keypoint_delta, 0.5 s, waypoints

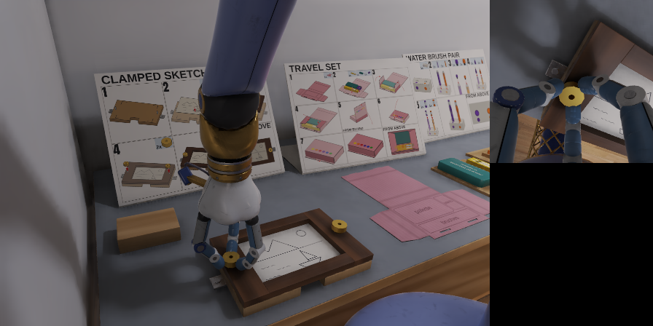R -20 349 387, 0 100 1, 92 0 39, 20, tips 0 -18 147, 17 7 146, -14 11 146. Base. Camera 396, 0 43 90, 100 -1 0

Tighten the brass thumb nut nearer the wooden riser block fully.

R501499501511500510487500488t501518491i475495487m516481487 B500500500
